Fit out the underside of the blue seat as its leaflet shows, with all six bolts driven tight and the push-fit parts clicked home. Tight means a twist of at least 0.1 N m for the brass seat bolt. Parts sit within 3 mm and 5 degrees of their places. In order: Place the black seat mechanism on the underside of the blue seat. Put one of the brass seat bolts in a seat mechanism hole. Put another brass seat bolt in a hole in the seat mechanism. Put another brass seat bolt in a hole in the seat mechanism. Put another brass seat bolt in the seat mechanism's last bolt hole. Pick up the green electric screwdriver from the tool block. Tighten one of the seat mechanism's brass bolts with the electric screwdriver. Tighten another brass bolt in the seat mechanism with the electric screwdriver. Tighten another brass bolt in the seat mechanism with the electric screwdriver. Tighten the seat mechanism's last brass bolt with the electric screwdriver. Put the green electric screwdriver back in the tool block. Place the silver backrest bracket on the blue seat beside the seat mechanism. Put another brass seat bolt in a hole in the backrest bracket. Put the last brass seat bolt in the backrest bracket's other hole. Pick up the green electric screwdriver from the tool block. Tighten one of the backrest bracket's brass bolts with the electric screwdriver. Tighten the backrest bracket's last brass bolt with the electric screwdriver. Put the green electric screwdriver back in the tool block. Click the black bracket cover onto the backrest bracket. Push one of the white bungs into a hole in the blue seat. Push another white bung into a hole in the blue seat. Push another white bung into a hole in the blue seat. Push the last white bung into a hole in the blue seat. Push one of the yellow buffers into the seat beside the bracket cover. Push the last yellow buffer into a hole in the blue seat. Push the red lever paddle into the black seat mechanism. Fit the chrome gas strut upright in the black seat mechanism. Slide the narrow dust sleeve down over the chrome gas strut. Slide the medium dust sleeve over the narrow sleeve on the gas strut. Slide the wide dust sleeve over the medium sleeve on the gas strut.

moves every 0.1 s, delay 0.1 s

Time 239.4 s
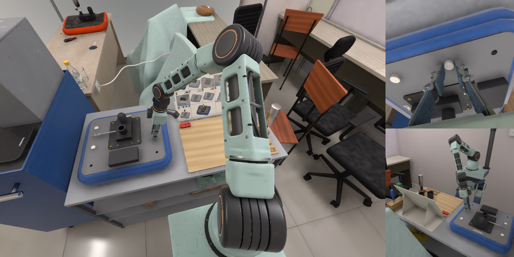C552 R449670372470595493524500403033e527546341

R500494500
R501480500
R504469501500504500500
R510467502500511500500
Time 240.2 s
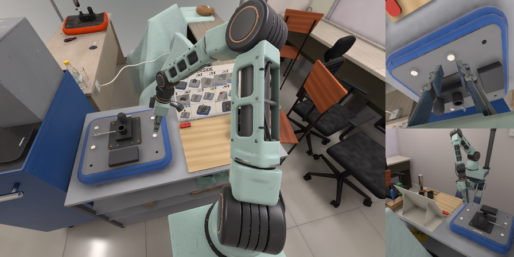C552 R458652374468595501499501400033e534529329

R533485507500520501500
R534487507500519501500
R534488508500519501500
R534489508500519500500
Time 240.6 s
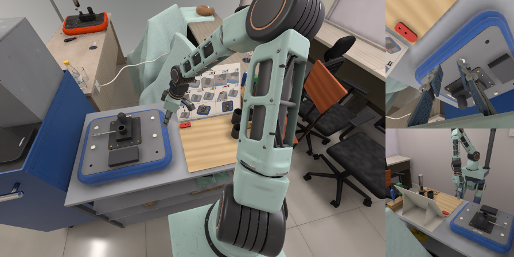C552 R472646377468594510470500405036e540521320

R535489508500519500500
R536490508500519501500
R536491508500519501500
R535491508500519500500
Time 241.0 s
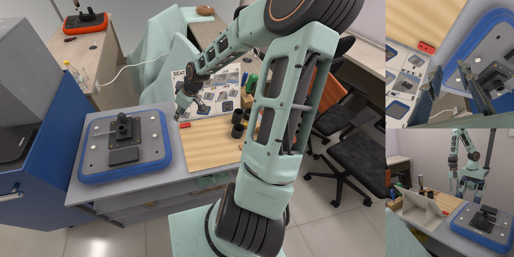C552 R488641381471594520444500417036e543515312

R534491508500518500503
R535491508501519500500
R536493508501519500500
R536492508500519500500
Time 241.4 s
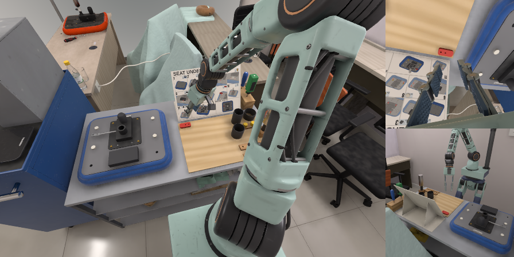C552 R503637384477593528423500437039e542511305

R536492508500519500500
R536493508501519500500
R536493508501519500500
R536494508501519500500
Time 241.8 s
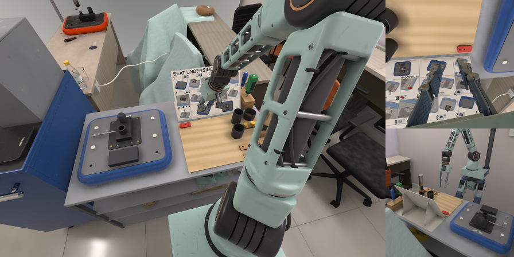C552 R519634388485593534408500461039e541509301

R536494508501519500500
R536495508501519500500
R536497508501519500500
R536498507501519499500
